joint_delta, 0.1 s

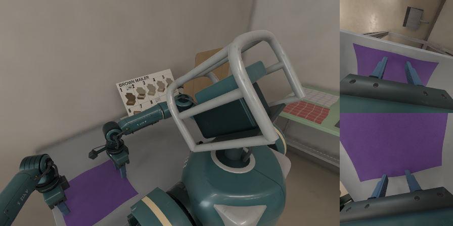R joints 101 -11 -100 69 -76 81 -12, 425 144 36, 0 3 -100, 100 1 0, 46. L joints 114 71 -115 105 -82 85 -57, 423 368 35, -1 -3 -100, 100 1 -1, 47. Torso joints 267. Base. Camera -99 308 624, 65 -56 -52, -66 -75 -2

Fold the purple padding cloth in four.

R484498487503488483504500 L480503494504486476501500
